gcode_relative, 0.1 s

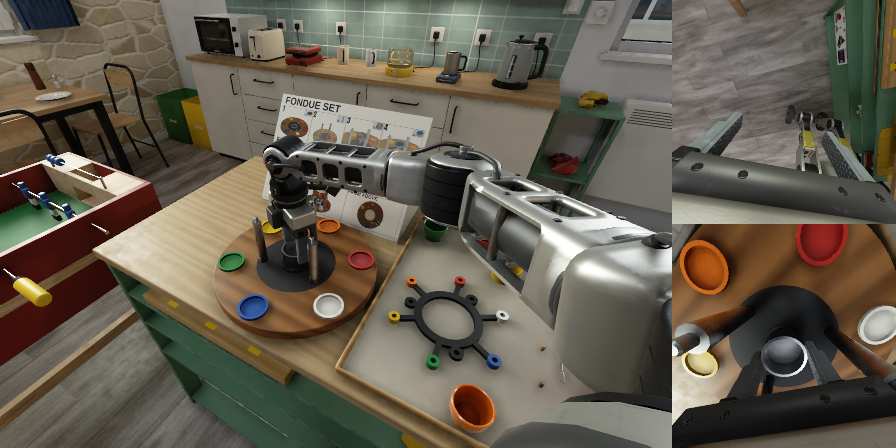R 570 -258 64, 0 0 -100, -100 6 0, 57. L 330 330 287, 0 0 -100, 0 -100 0, 110. Base. Head -34 37. Camera 112 -49 507, 66 -45 -61, -56 -83 0

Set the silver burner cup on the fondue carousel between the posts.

T1 G91 G1 X0.1 Y-0.1 Z-2.4 A0.3 B0.1 C0.0 S46.8
